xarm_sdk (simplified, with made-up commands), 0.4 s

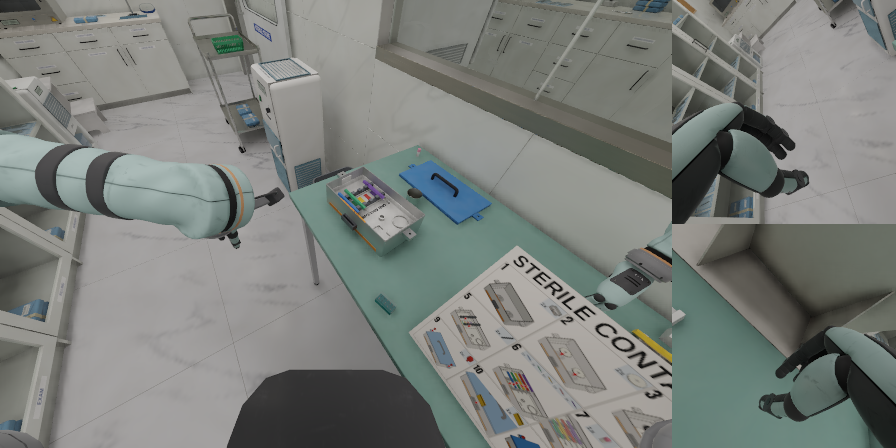R 300 -524 102, 3 -4 -100, -45 89 -4, 13, tips 12 21 105, 13 57 105, 6 37 62. L 387 203 227, 0 0 -100, -64 -76 0, 24, tips 12 -21 105, 18 -57 105, 4 -57 105. Base. Head 0 44. Camera 140 -1 580, 62 0 -78, 0 -100 0
right.set_servo_cartesian([299.8, -523.7, 101.9, -177.4, 0.5, -153.4])
right.set_gripper_position(135)
right.move_thumb(12.2, 21.2, 105.0)
right.move_index(12.8, 56.8, 105.4)
right.move_middle(5.7, 36.5, 62.5)
left.set_servo_cartesian([386.7, 202.9, 226.8, 179.8, 0.2, -40.1])
left.set_gripper_position(248)
left.move_thumb(12.2, -21.3, 104.9)
left.move_index(18.0, -57.4, 105.0)
left.move_middle(3.6, -57.4, 105.1)
base.move(0.0, 0.0, 0.0)
head.move(0.1, 44.1)

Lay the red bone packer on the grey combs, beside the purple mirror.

right.set_servo_cartesian([233.1, -599.9, 91.8, -176.4, 0.0, -151.6])
right.set_gripper_position(134)
right.move_thumb(12.4, 21.2, 104.9)
right.move_index(12.8, 56.9, 105.4)
right.move_middle(5.6, 36.5, 62.5)
left.set_servo_cartesian([386.7, 203.1, 226.8, 179.9, 0.2, -40.1])
left.set_gripper_position(244)
left.move_thumb(12.3, -21.4, 104.9)
left.move_index(17.9, -57.5, 105.0)
left.move_middle(3.6, -57.4, 105.3)
base.move(-0.1, -0.1, 0.0)
